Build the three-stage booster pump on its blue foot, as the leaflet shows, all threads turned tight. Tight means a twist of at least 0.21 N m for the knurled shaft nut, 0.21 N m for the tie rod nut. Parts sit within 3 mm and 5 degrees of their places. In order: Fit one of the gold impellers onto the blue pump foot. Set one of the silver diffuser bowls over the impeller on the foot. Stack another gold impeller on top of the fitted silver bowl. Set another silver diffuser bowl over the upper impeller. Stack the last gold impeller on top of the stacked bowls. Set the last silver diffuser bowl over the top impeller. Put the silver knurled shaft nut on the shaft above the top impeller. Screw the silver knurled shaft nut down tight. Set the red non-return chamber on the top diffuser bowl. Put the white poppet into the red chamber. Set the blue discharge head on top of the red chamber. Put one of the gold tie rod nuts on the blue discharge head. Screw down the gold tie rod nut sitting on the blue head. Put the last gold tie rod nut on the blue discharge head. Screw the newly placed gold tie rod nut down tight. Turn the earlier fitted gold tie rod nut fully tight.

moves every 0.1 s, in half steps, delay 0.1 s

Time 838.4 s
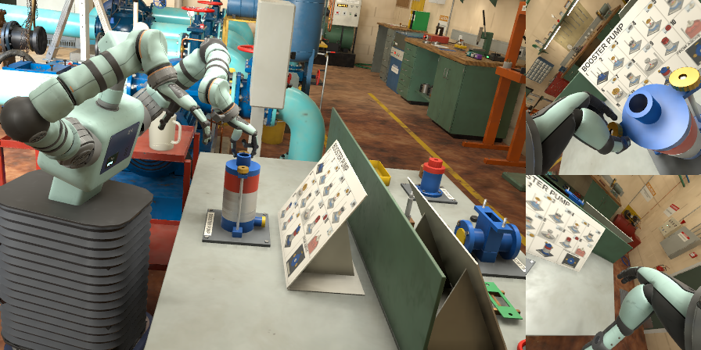C521 R466587519500600500589500454081t513477596i518600597m503601598e390579495 L499622599500600501402500482021t512484604i513438605m505463562e465561668

Li500499500
hold
hold
hold
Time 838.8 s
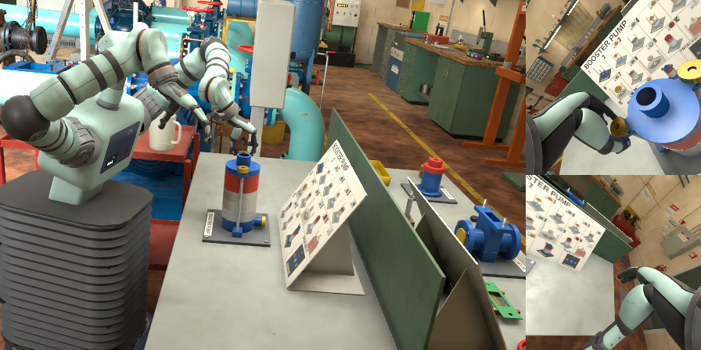C521 R466587519500600500589500454081t513477596i518600597m503601598e390579495 L499622601500600500402500482021t513484604i513437605m505463562e465561670

Lt500496500i500505500
hold
Lt500496500i500505500
Lt500496500i500505500
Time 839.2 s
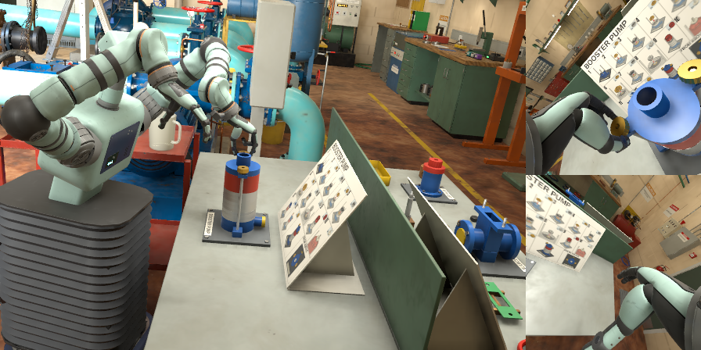C521 R466587519500600500589500454081t513477596i518600597m503601598e390579495 L499622601500600500402500482018t513482604i513440605m505463562e465561670

Lt500501500i500501500
Lt501485496i502516495m500500499
Lt503470488i505530486m500500497
Lt505460480i507539478
Li507537479m500500497
Lt505461480i507538478m500500497
hold
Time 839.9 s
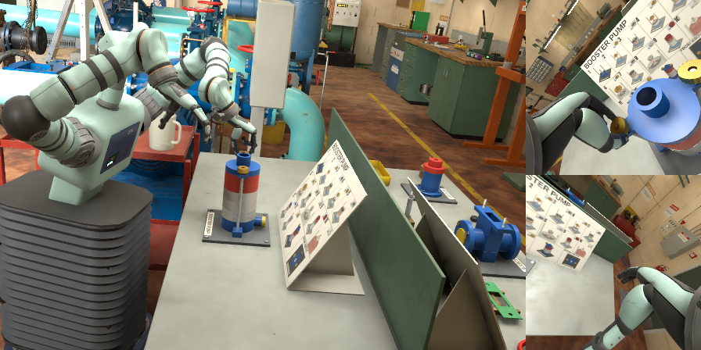C521 R466587519500600500589500454081t513477596i518600597m503601598e390579495 L499622601500600500402500482012t513479604i513444605m505463559e465561670

Lm500500497
hold
L500496503500508500500
L500496503500522500500m500500498
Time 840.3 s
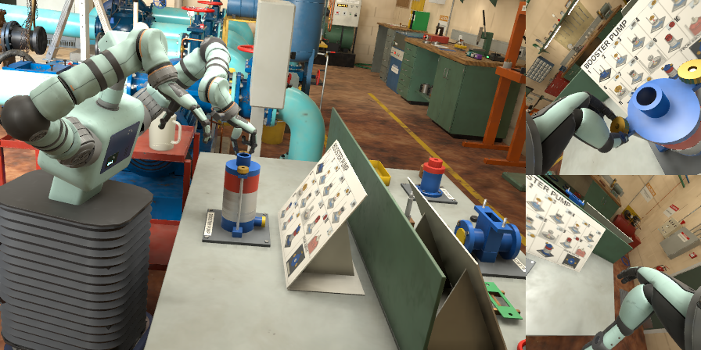C521 R466587519500600500589500454081t513477596i518600597m503601598e390579495 L499622601500600500402500482012t513478604i513444605m505463556e465561670

L500496503500532500500
L500496503500536500500
L498496501500536500500t502461480m500499498
L498496501498536501500
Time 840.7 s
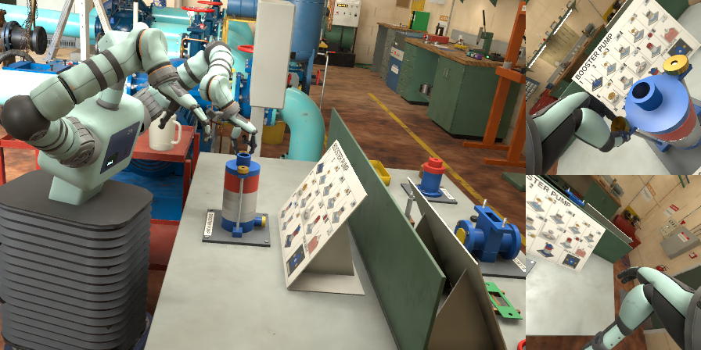C521 R466587519500600500589500454081t513477596i518600597m503601598e390579495 L499622602500600501400500502012t516479604i513444605m505463554e468564676

L498496501498536501500
L498496501500536500500
L497496500500536500500t499462480
L497496500500536500500
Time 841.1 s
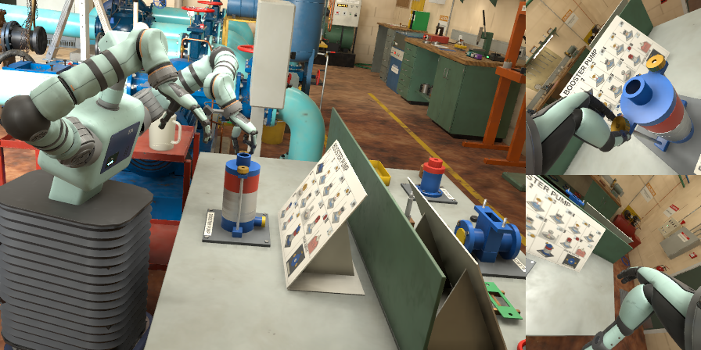C521 R466587519500600500589500454081t513477596i518600597m503601598e390579495 L499622602500600501405500532013t518478604i512444605m505462553e472569683

L497496500500536500500
L497496500497536500500
L497496500498536501500
L497496500500536500500
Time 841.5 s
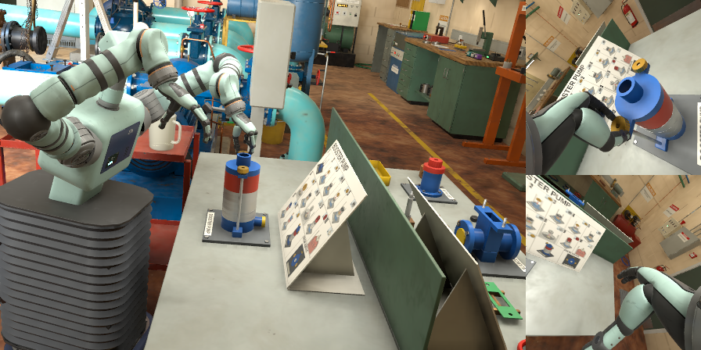C521 R466587519500600500589500454081t513477596i518600597m503601598e390579495 L499622602500600500417500556013t517478604i512444605m505462553e475575689

L497496500500536500500t497462480i508539477
L496496498500536500500
L496496498498534501500
L497496500498536501500
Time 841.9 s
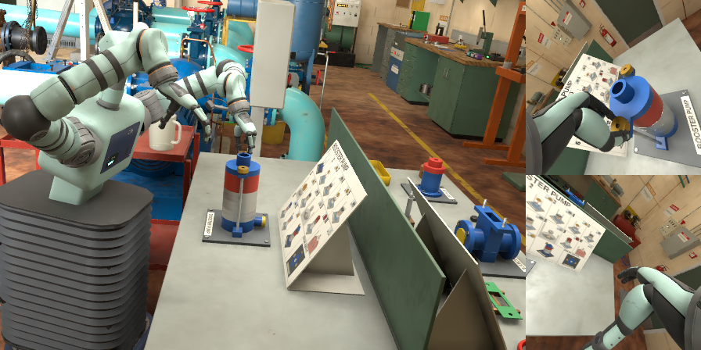C521 R466587519500600500589500454081t513477596i518600597m503601598e390579495 L499622601500600500435500576013t517478604i512444605m505462553e477581693

L497496500500528500500
L496496498500514500500
L494496499
hold
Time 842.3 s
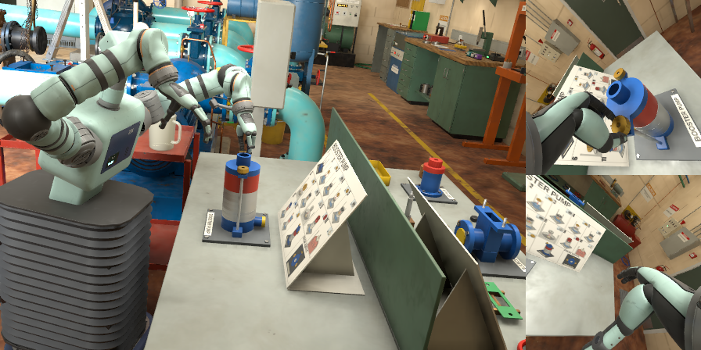C521 R467587520500600500589500454081t513477596i518600597m503601598e390579495 L500622602500600500447500585011t511477603i512444605m505462553e478585695

Lt503464481
hold
L493496498
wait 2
L493496498500516500500
L492496496500530500500
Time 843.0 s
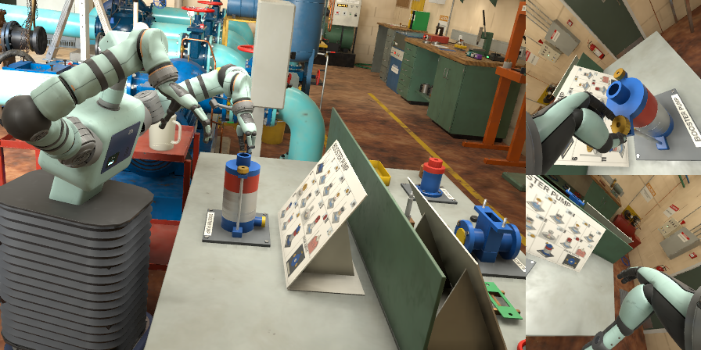C521 R466587519500600500589500454081t513477596i518600597m503601598e389579495 L500622602500600500447500585011t510477603i512444605m505462553e478585695

L492496496501534502500
L485496497501534502500t514475487i508535479
L479492506500522500500t508490497i507533479
Lt508491497
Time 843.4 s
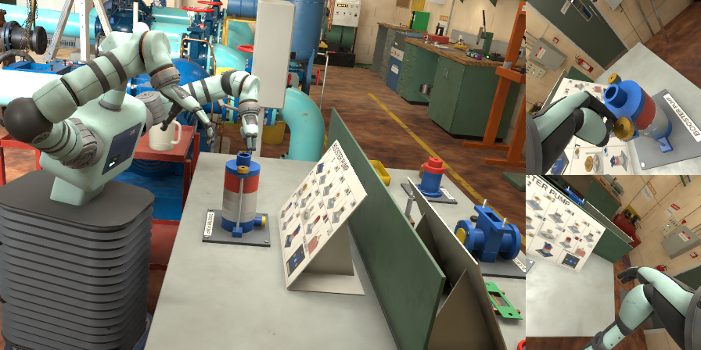C521 R468588518500600500589501454081t513477596i518600597m503601598e389579495 L501622600500600500468500595000t508451592i514453603m506461552e480589694

Lt508490496i507532479
Lt508490494i508534477
hold
L498496507500500500500
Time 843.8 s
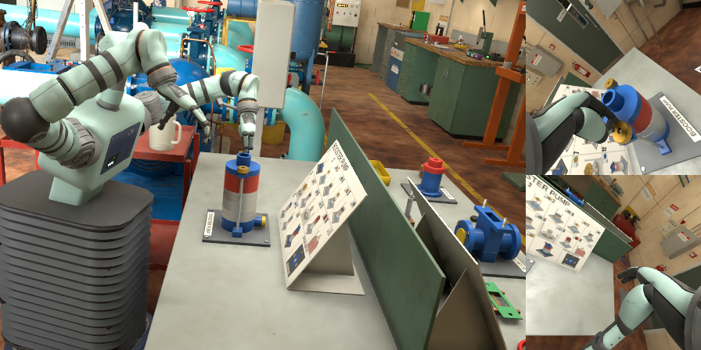C521 R466587518500600500589500454081t513477596i518600597m503601598e389579495 L500621599500600500472500596000t508450594i514451604m505461553e480590694

L496496508
Lt508489492
Lt508489491i508533478
hold
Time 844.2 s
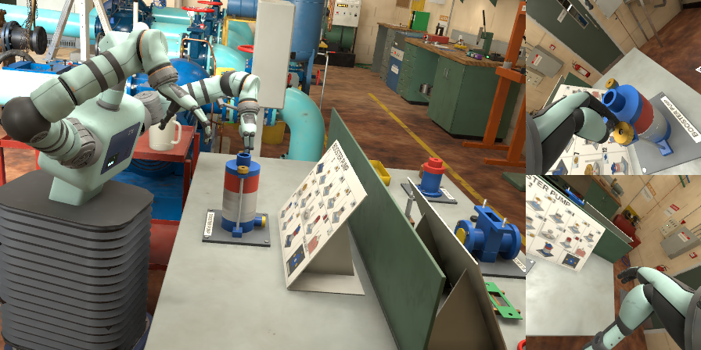C521 R466587519500600500589500454081t513477596i518600597m503601598e389579496 L500621599501600499472501596000t508450594i514454603m505461553e481590694

Lt507490491i508531479m500501499
Lt506495496i507526485m500500498
Lt505501499i506520491
Lt504508503i504513496m500499498
L495492512t504514505i503506500
L495480512t503518507i502500502m500500499
